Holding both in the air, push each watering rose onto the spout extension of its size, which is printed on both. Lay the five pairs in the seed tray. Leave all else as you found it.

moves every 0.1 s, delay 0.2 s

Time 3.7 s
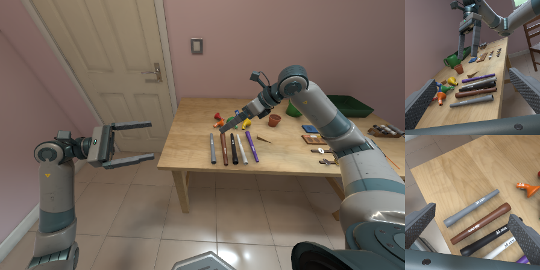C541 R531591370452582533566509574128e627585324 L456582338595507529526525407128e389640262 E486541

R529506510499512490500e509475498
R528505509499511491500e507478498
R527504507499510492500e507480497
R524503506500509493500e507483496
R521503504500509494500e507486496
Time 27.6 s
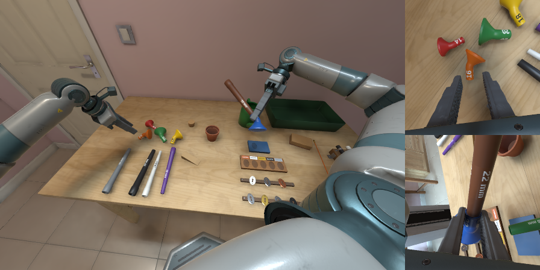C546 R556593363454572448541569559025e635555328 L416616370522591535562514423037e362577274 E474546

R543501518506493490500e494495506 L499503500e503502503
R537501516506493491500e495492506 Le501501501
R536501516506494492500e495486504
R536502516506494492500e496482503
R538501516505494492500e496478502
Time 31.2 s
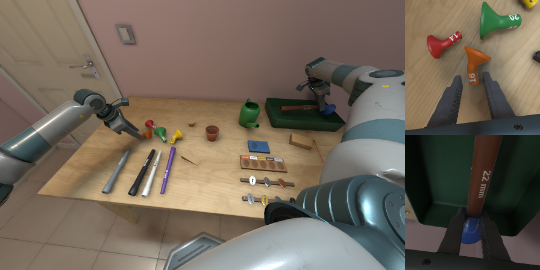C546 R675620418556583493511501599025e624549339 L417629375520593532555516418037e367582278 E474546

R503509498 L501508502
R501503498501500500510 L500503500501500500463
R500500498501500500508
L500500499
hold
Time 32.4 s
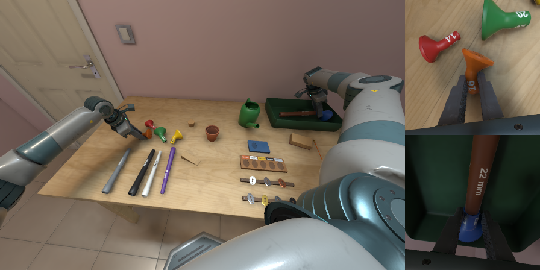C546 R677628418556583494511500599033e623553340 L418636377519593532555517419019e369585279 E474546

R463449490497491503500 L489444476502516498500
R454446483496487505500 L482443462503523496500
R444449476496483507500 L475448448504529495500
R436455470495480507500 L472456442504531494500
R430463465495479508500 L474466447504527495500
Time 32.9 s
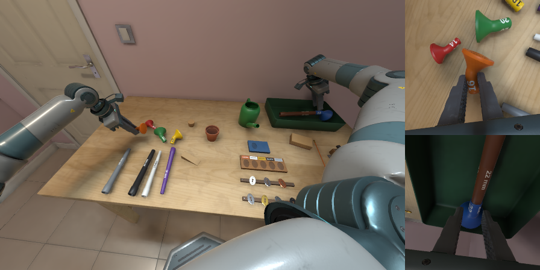C546 R666613416554584497503502600033e630547333 L415619372525592531544518412019e363577275 E474546

R427470462495478507500 L480475458504521496500
R425476460495478507500 L488485473502513498500
R424480459495478507500 L494492486501507499500
R423483459495478506500
R422486458496478506500
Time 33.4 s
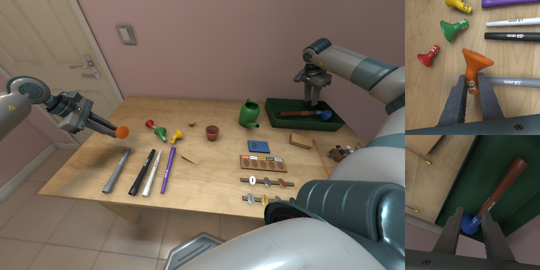C546 R640599404545589507474506596033e640549321 L407606354540588525514522403019e352574261 E474546

R421488458496477506500
R421490457496477506500
R421492457497477505500e494490506
R420493459497477505500e492485511
R418494462498476505500e485479518
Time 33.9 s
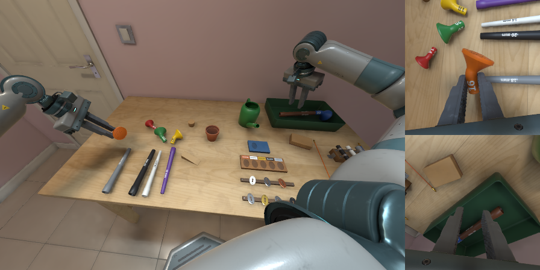C546 R609593389535592516445507583033e642550318 L406605353540588524512521403019e352574261 E474546

R417495466498475504500e481474523
R415497471499475504500
R413498476499475504500
R411499483500476503500
R410500488500477503503
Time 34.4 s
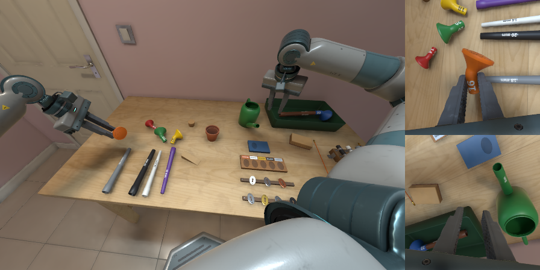C546 R577591376525594525421505561033e637542324 L406605353540588524512522403019e352574261 E474546

R409502492501478502500e443464545
R409503494501478502500e438465543
R410503490501480502500e432467541
R411504485501482502500e428472539
R412505478501484502500e423475536
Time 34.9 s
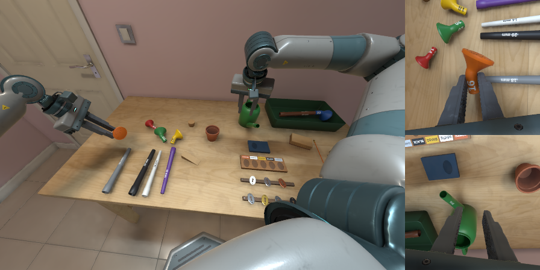C546 R543591372514594532406502534036e618528340 L406605353540588524512522403019e352574261 E474546

R413506473501486502500e418476532
R416507467501488501500
R419507462501490501500
R424509455501492501500
R429510448e407487512
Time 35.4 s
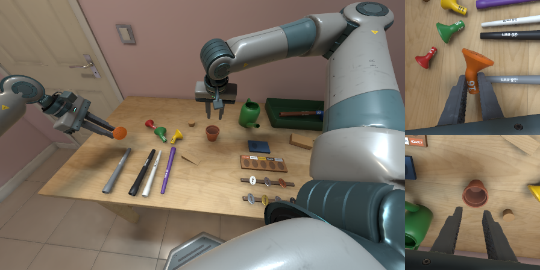C546 R510592364506593537401501513036e588517354 L406605353540588524512522403019e352573260 E474546

R435512441e405488505
R440513437e404490498
R445516434e405496493
R450520432e406501488
R456527432e408509485
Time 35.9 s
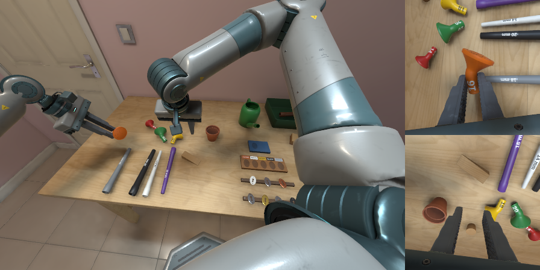C546 R482596345503592538400500507036e551511358 L406605353540588524512522403019e352574260 E474546

R462534435e412517482
R472545444e423527484
R480551457
R489547473
R496538486 L502499500
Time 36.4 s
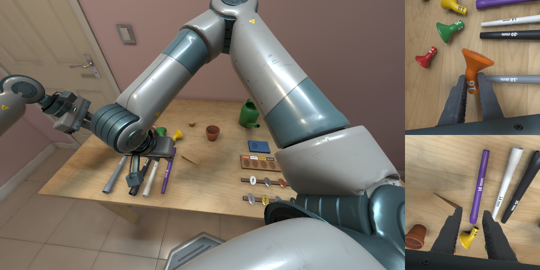C546 R464608320503592538400500507036e515514352 L407605353541588524512522403019e353573261 E474546

R500523494
hold
hold
hold
hold
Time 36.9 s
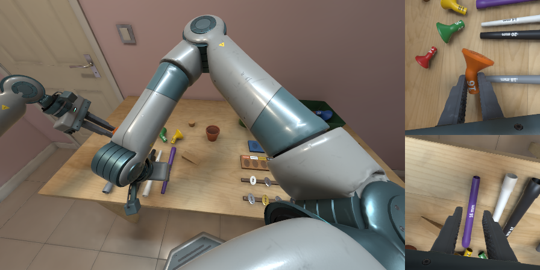C546 R462622313503593538400500506036e503524351 L407605353541588525512522403019e353573261 E474546

hold
hold
hold
R502499500 L503499500
R503499501
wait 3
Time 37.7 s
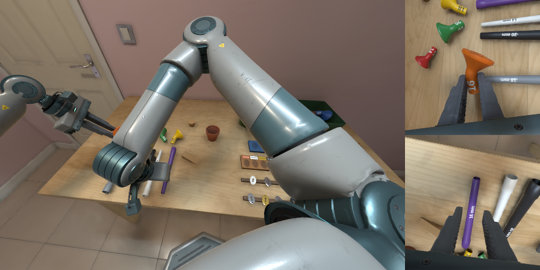C546 R462622313502593538400500506036e503524351 L407605353541588525512522403019e353574261 E474546

hold
R501505501
R501512504
R501522508
R501529511
R501532512
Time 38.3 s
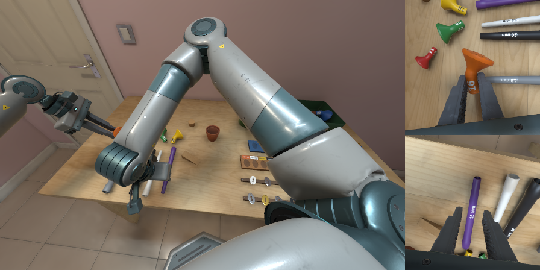C546 R462623314502593538400500506036e503525351 L407605353541588525512522403019e353574261 E474546

R501530512
R501523510
R501515507
R502508503
hold
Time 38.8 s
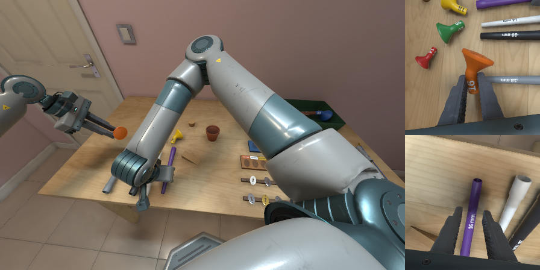C546 R462635318503593537400500506036e504534354 L407606353541588525512522403019e353574261 E474546

R501501500
hold
R501500500500500500464
hold
hold
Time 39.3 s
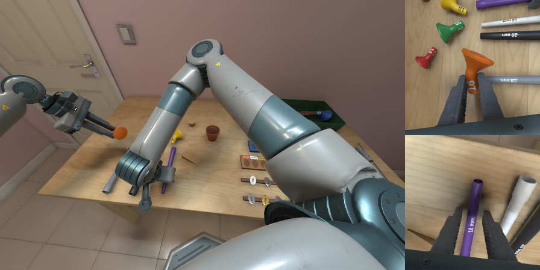C546 R462637319502593538400500506036e504536355 L407605353541588525512522403019e353574261 E474546

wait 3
R501492500500500501500 L509496495502505499500
R501482501500500502500e509486502 L518492488503511497500
R498465506498500505500e523473504 L532487477507521495500
R495451512497500509500e539464508 L545482466510530493500
R494440523495501513500 L555479458513536491500
